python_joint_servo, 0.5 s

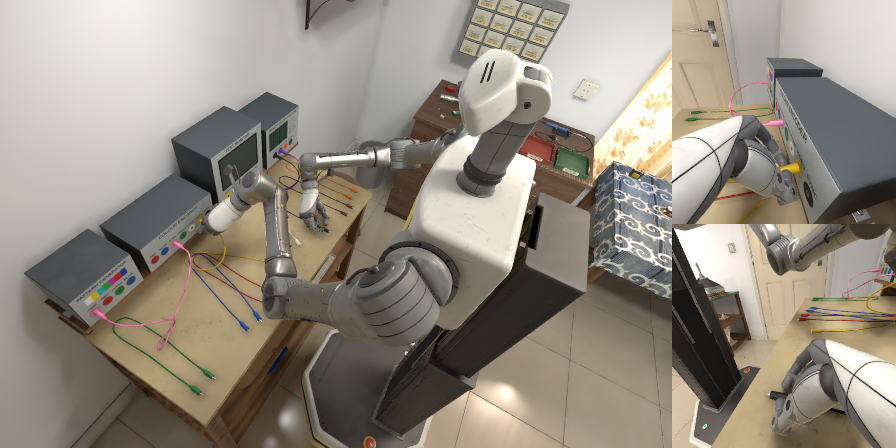R joints 27 42 -42 90 100 -90 -43, 415 -219 763, -63 -3 -77, -2 100 -2, 6, tips 17 35 123, 18 67 124, 7 47 80, -11 43 71. L joints 36 -2 -41 75 -24 -105 147, 689 64 876, 60 -5 -80, 4 -100 9, 0, tips 18 -41 122, 19 -61 123, 7 -48 68, -11 -46 61. Torso joints 781. Base. Camera 97 532 1744, 22 -61 -76, -87 -48 13
right.servo_j([0.469, 0.729, -0.733, 1.565, 1.741, -1.564, -0.745])
right.gripper.move(0.006)
right.move_thumb(0.017, 0.035, 0.123)
right.move_index(0.018, 0.067, 0.124)
right.move_middle(0.007, 0.047, 0.080)
right.move_ring(-0.011, 0.043, 0.071)
left.servo_j([0.622, -0.027, -0.721, 1.303, -0.416, -1.835, 2.564])
left.gripper.move(0.000)
left.move_thumb(0.018, -0.041, 0.122)
left.move_index(0.019, -0.061, 0.123)
left.move_middle(0.007, -0.048, 0.068)
left.move_ring(-0.011, -0.046, 0.061)
torso.move(0.781)
base.move(0.000, 0.000, 0.000)

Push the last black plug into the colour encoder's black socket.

right.servo_j([0.470, 0.718, -0.740, 1.544, 1.732, -1.563, -0.762])
right.gripper.move(0.005)
right.move_index(0.018, 0.066, 0.124)
left.servo_j([0.630, -0.028, -0.715, 1.288, -0.414, -1.827, 2.566])
left.move_thumb(0.023, -0.078, 0.099)
left.move_index(0.027, -0.028, 0.096)
left.move_middle(0.007, -0.049, 0.068)
left.move_ring(-0.011, -0.046, 0.060)
